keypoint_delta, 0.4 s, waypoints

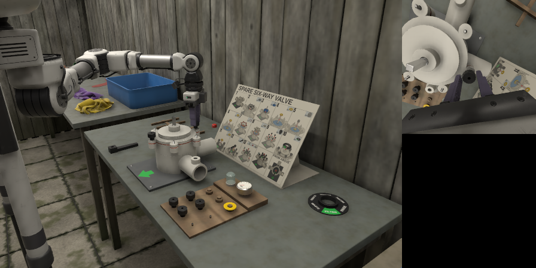R -34 380 1110, 0 100 0, 33 0 94, 34. Base. Camera 1310, -1 37 93, 100 3 0

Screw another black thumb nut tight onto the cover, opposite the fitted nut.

R500500500549499506453499493 B500500500
